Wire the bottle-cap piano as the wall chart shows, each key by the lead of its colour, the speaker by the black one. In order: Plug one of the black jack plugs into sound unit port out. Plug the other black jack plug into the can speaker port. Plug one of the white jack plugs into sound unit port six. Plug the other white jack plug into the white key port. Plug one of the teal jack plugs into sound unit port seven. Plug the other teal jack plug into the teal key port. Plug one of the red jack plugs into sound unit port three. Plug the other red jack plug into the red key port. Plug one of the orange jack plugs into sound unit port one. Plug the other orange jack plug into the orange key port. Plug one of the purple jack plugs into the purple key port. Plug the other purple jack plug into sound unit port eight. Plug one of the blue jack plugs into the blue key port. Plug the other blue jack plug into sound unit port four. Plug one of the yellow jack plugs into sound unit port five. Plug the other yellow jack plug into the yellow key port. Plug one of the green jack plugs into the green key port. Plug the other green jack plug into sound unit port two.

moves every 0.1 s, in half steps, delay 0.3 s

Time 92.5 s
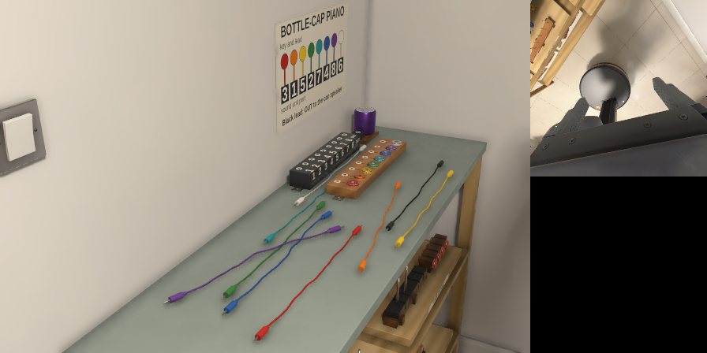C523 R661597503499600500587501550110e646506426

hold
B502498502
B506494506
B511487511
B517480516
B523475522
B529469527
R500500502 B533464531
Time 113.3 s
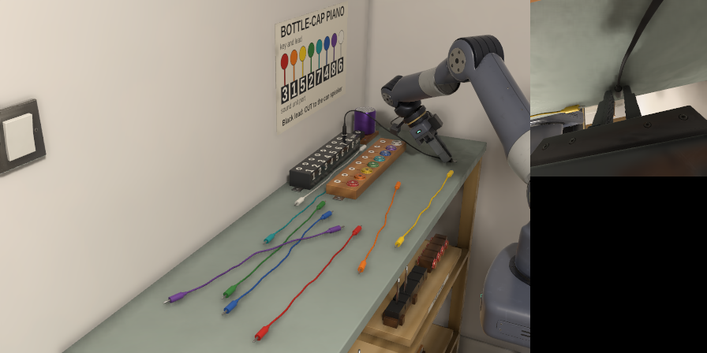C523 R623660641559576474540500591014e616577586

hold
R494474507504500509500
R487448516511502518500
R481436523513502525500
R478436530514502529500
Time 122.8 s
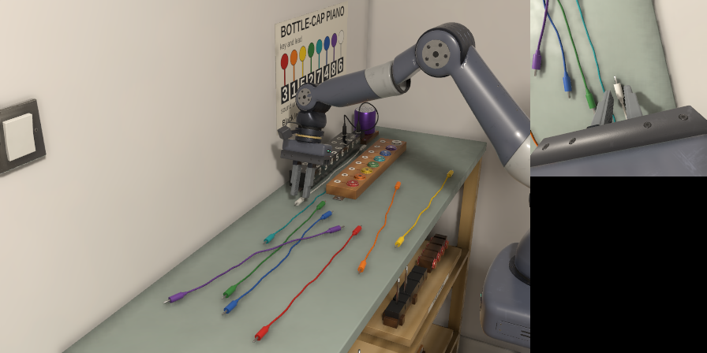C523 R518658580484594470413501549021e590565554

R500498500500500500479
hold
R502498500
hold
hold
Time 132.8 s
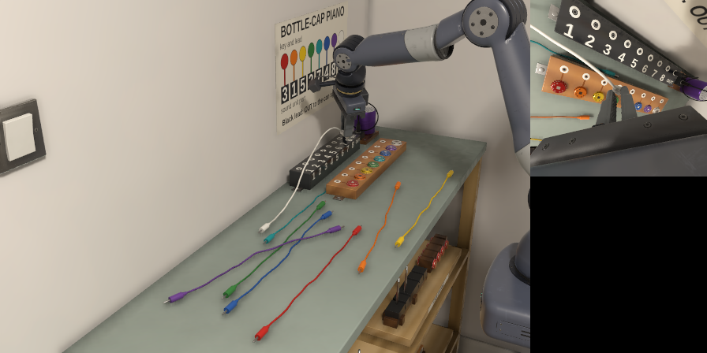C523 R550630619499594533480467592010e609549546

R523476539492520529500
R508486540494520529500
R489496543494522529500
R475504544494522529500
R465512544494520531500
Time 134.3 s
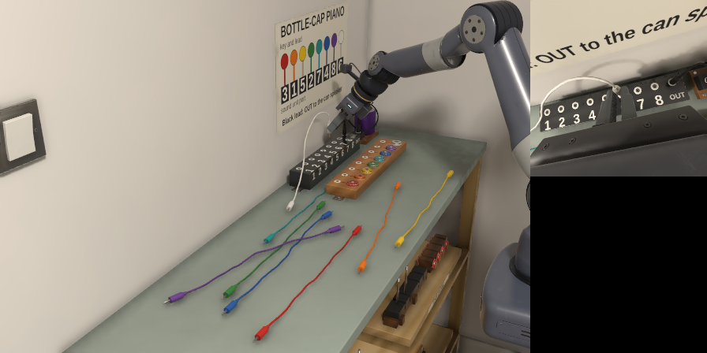C523 R542639647446578532549498587010e615556563

hold
R502498498
hold
hold
hold
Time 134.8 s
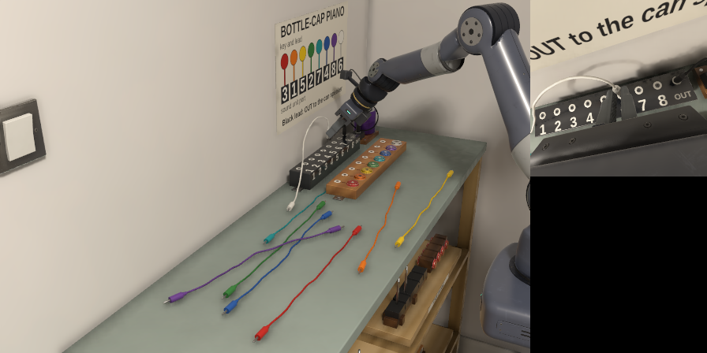C523 R542641647445577532550500587010e614557564

R500504498
R500512498
R500516498
R502516500
R502520500
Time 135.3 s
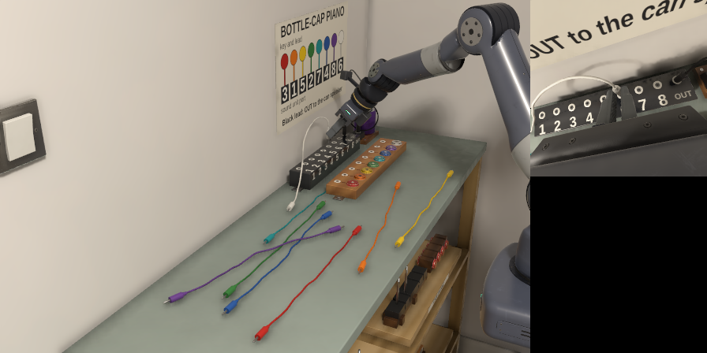C523 R542642647445577532550500587010e614557565

R502524498
R502530498
R502530498
R502530498
R502524498496500497500
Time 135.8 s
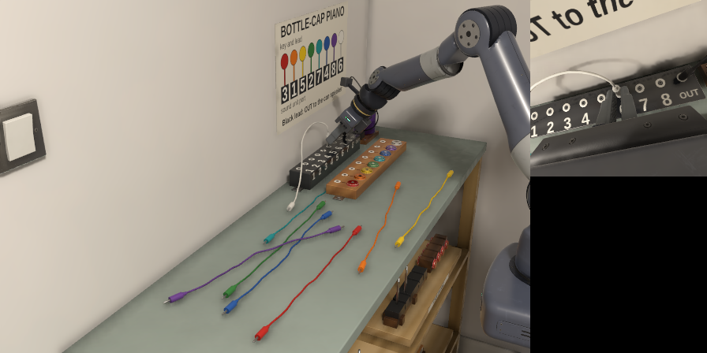C523 R542646647444576533550499587010e613559566

R500504498
R502496500
R502494500
hold
hold
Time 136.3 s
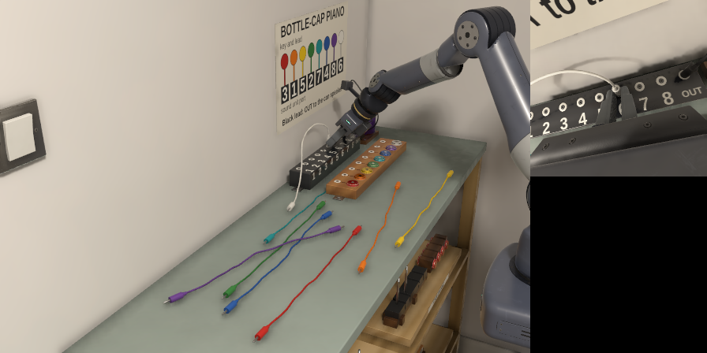C523 R542648647444576533550500587011e613559567

R500494500500500500510
R500494500500500500509
R502496498
hold
hold
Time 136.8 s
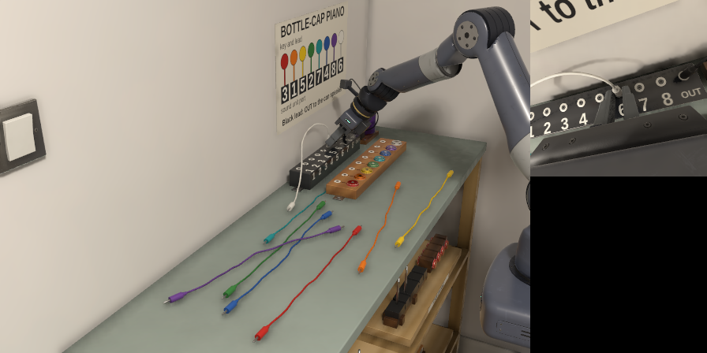C523 R542648647445577532550500587019e612559567

hold
hold
R500500498
hold
R498500498
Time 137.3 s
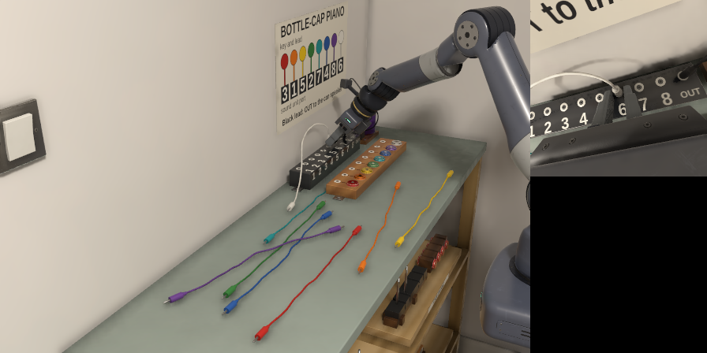C523 R542647647445577532550500587020e613559567

hold
hold
R502498498
R505494497
R516468491
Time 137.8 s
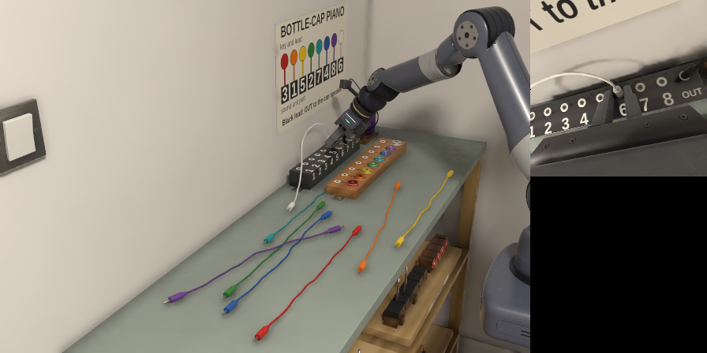C523 R541648647445577532550500587020e612559567

R528442483
R533424480498504500500
R530418482494506499500
R533422480487510495500
R537432477481516494500
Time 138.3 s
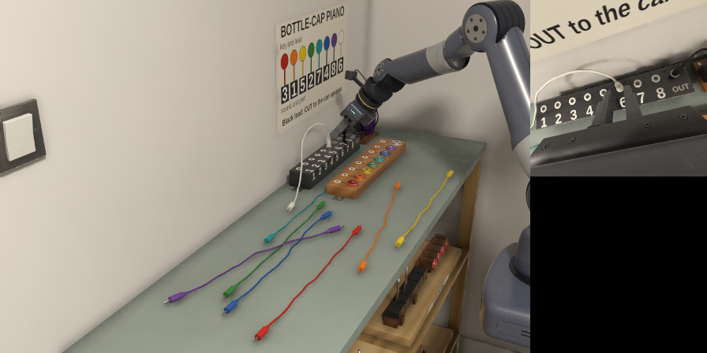C523 R546639645445577532550500587020e615555563

R547446471475520493500
R556462464473520493500
R566470458471522492500
R570476455471522492500
R566484454471522492500
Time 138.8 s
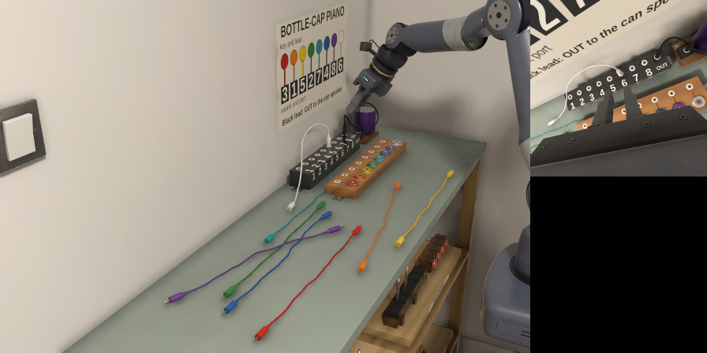C523 R556621638453584525562511578020e623548553

R557490450469522492500
R537504446469524492500
R515518444471524490500
R493534442471522490500
R478544438471522492500
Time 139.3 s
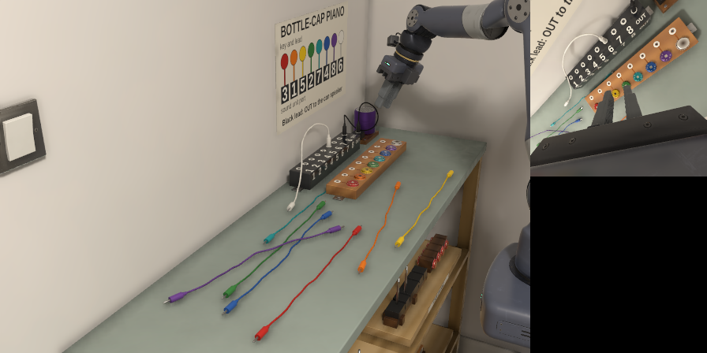C523 R573616626463592510578525558020e629543546

R470550435469522492500
R468546436471522492500
R465544440471522492500
R458538445471522494500
R446532452471522494500
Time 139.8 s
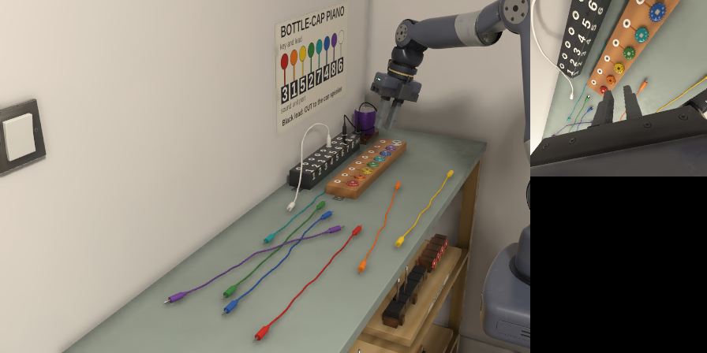C523 R569627609472596491590530532020e627543545

R438524461471522492500
R431516468471522492500
R426512473473522494500
R422510474473522494500
R422510474471522492500
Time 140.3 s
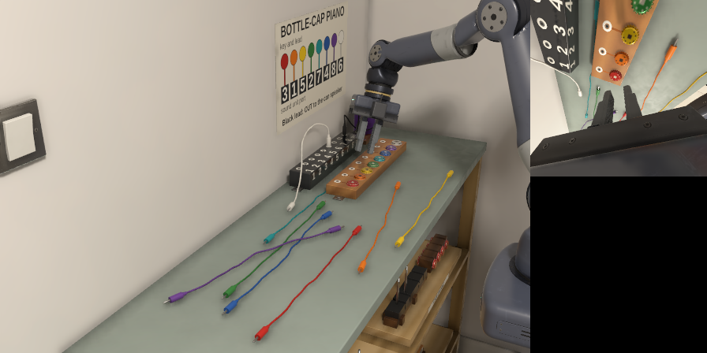C523 R555636596476592470596526503020e618548550

R422512472471522492500
R422514472471524494500
R427518475473524494500
R429526478473522494500
R431534478471522494500
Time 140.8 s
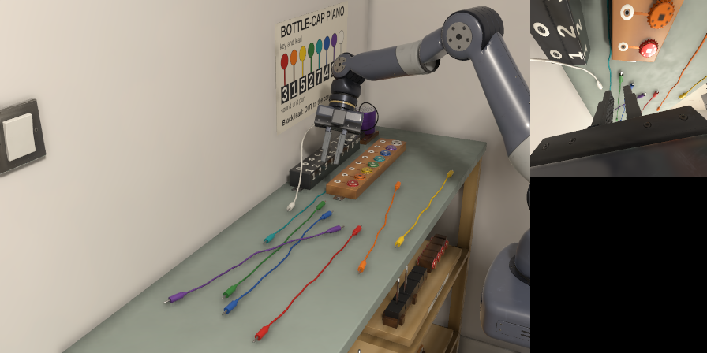C523 R534639588475584451596516477020e604558559

R439538478473522494500
R464524487484514497500
hold
R502498500
hold
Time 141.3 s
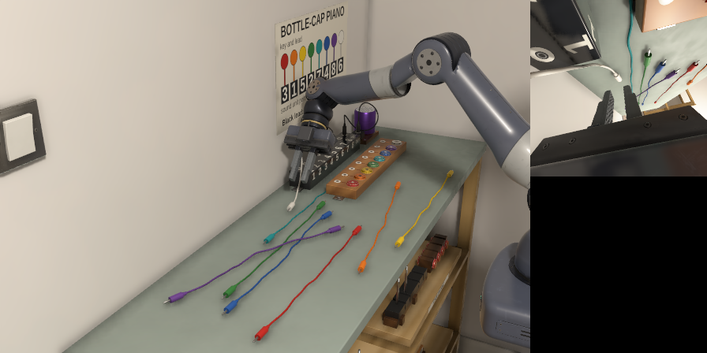C523 R515648582469571437590500456020e592572565

hold
hold
hold
R504498501
hold
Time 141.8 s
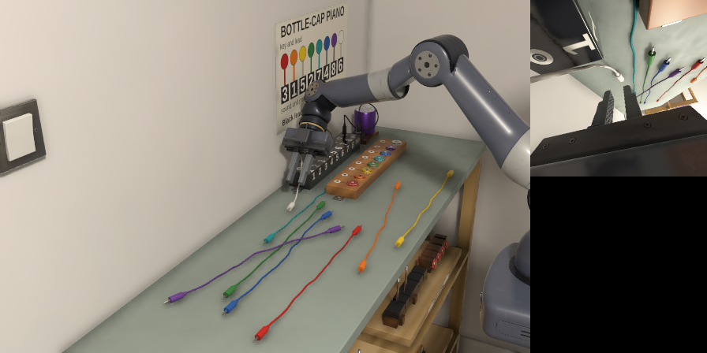C523 R515648582468571437589500455020e591573566

hold
hold
R496514481
R489532465
R489536463500498500500
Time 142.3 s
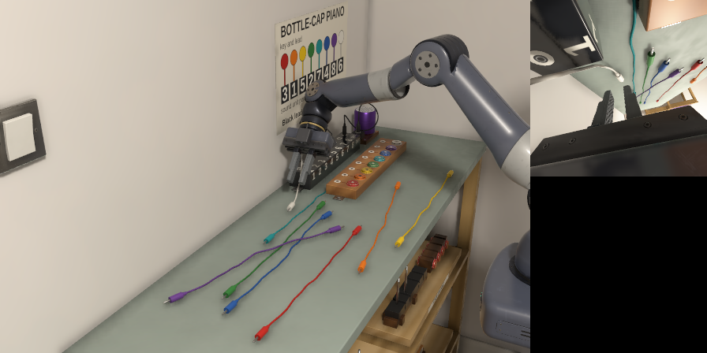C523 R515648582468571437589500455020e591573566

R491532472
R492528478
R495524485
R500514492
R501504496
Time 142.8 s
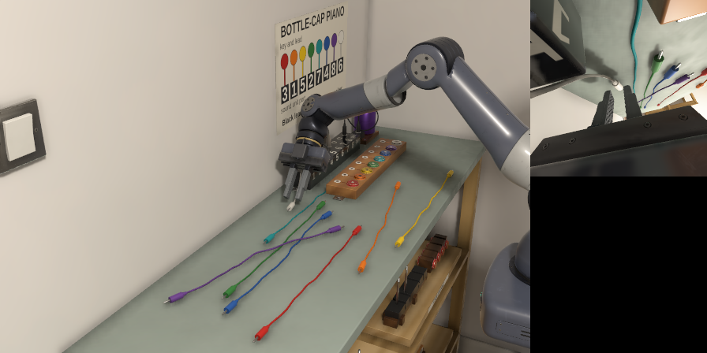C523 R512656574469571437590500456020e588574564

hold
R502498498500500500480
hold
hold
hold
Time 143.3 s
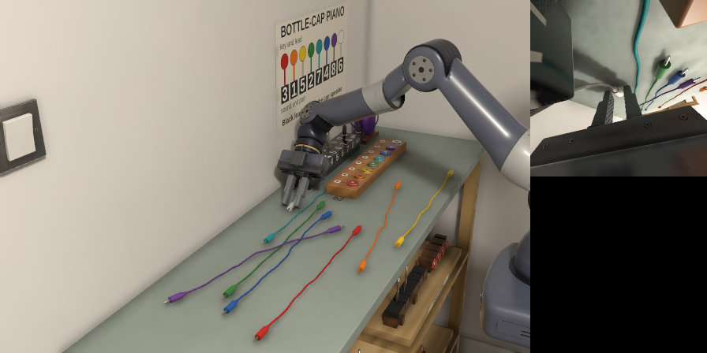C523 R512659573469571437590500456020e587575563

hold
hold
R513472505505494503500
R531448510513490505500
R547440518521486506500
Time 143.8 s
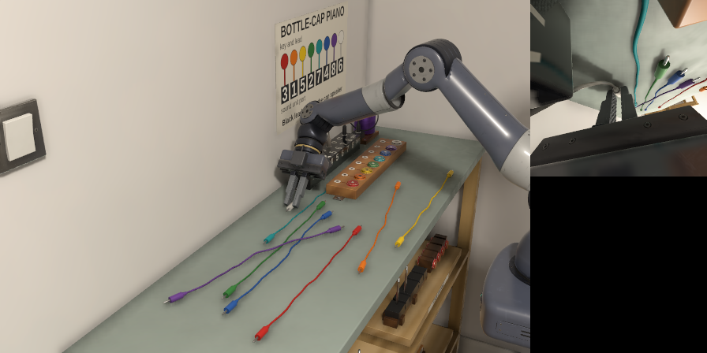C523 R512659573469571437590500456011e587575563

R559448522525482505500
R570456526527480506500
R578464528529478508500
R582468529529478508500
R584470529529478506500
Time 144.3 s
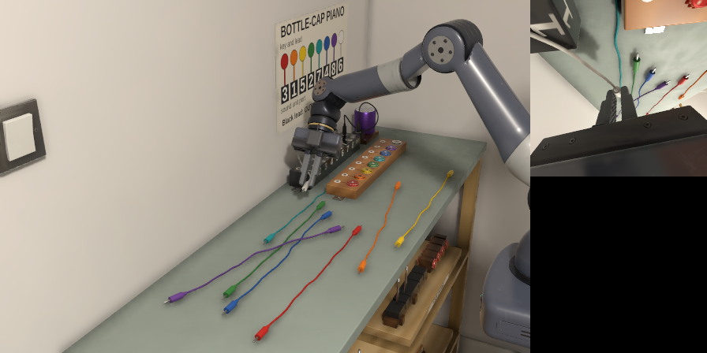C523 R523647577472579446594511468011e595564559

R583472531529478506500
R584472529529478508500
R583472531529480508500
R583472531529480508500
R579472532529480506500
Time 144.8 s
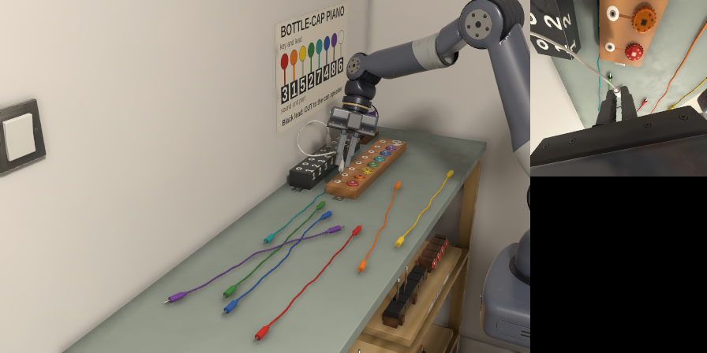C523 R545639586474590464597525493011e610551551

R578474536529478506500
R569480544529478506500
R560486557529480508500
R549492569529480508500
R541498580529480508500
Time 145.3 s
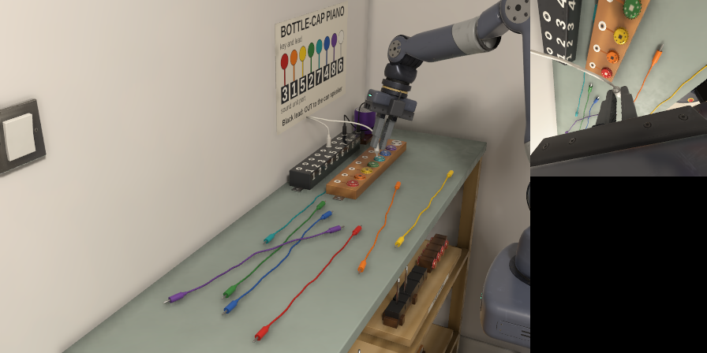C523 R567632596472595485593531520011e626542541

R538502585529480508500
R536502587529480508500
R534502586531480508500
R534502586531480508500
R534502586529480508500
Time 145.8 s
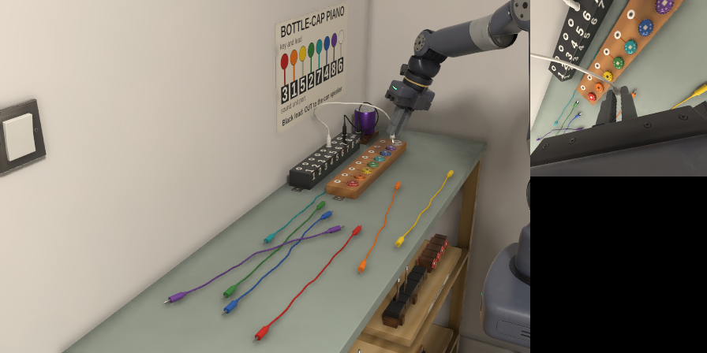C523 R579631617464593504584530546011e631542543

R532502586529480508500
R525506587531478508500
R516510585531478508500
R501516586531480508500
R490522582529480508500
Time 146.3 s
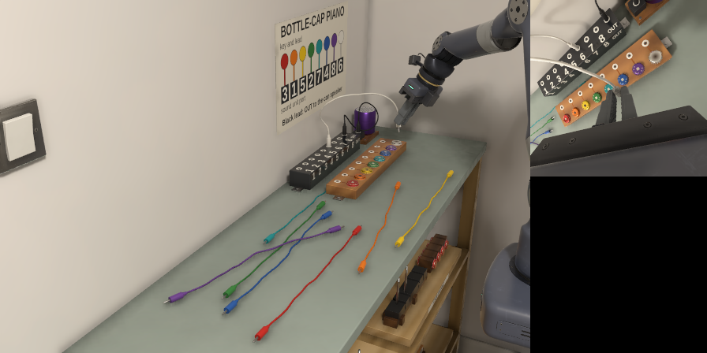C523 R587631641454586522570520568011e633545553

R482532570527482507500
R478538557525484507500
R478544536519488506500
R484546517511492504500
R491530506506496501500
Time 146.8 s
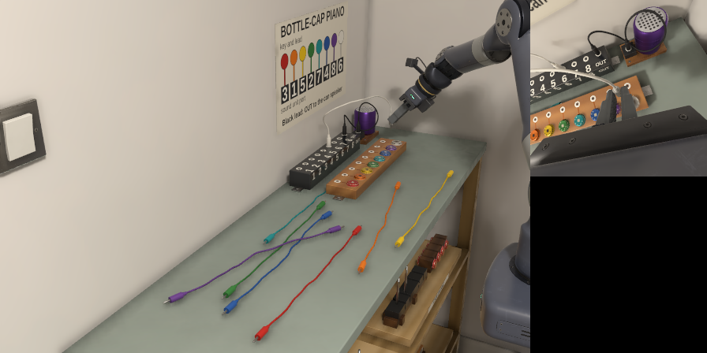C523 R585638663443575534555504584011e634554568

hold
hold
hold
hold
hold
